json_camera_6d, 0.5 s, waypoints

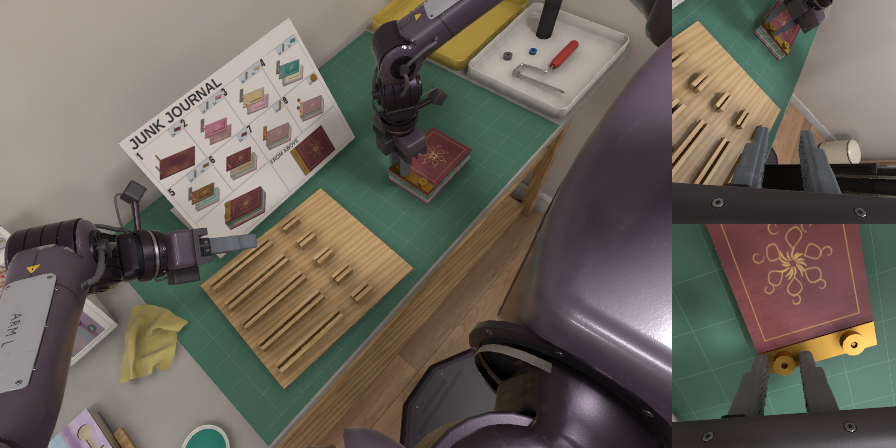R 134 -124 961, 13 51 85, 55 67 -49, 27. L -140 28 688, 79 -9 60, 59 -14 -80, 26. Base. Camera 831, -13 -51 -85
{"right": {"position": [0.134, -0.124, 0.961], "rotation": [0.824, -0.534, 0.191, 0.551, 0.675, -0.491], "gripper": 0.027}, "left": {"position": [-0.140, 0.028, 0.688], "rotation": [-0.158, -0.986, 0.056, 0.586, -0.139, -0.798], "gripper": 0.026}, "base": [0.000, 0.000, 0.000]}

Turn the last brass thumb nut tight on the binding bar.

{"right": {"position": [0.135, -0.125, 0.961], "rotation": [0.808, -0.551, 0.209, 0.574, 0.658, -0.488], "gripper": 0.000}, "left": {"position": [-0.140, 0.028, 0.688], "rotation": [-0.158, -0.986, 0.055, 0.587, -0.138, -0.798], "gripper": 0.026}, "base": [0.000, 0.000, 0.000]}
